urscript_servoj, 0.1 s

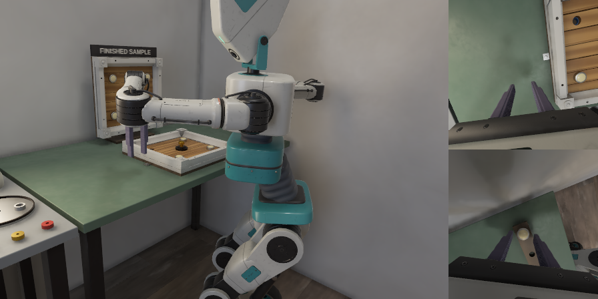R joints 91 144 -89 105 -90 92 -70, 32 -645 54, 0 0 -100, -51 86 0, 56. L joints 90 18 -82 89 -90 98 -140, 466 41 94, 0 -1 -100, -52 -85 0, 45. Torso joints 284. Base. Camera 0 1104 476, 13 -94 -30, -99 -15 6
servoj([1.5840, 2.5083, -1.5547, 1.8266, -1.5745, 1.5978, -1.2175]) # right
rq_move(143) # right
servoj([1.5742, 0.3112, -1.4338, 1.5536, -1.5696, 1.7038, -2.4502]) # left
rq_move(165) # left
set_torso([0.284])
set_base([0.000, 0.000, 0.0000])

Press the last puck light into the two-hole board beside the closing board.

servoj([1.5957, 2.5092, -1.6037, 1.8269, -1.5941, 1.5594, -1.2173]) # right
servoj([1.5741, 0.3121, -1.4336, 1.5541, -1.5695, 1.7037, -2.4506]) # left
set_base([0.000, 0.000, -0.0004])
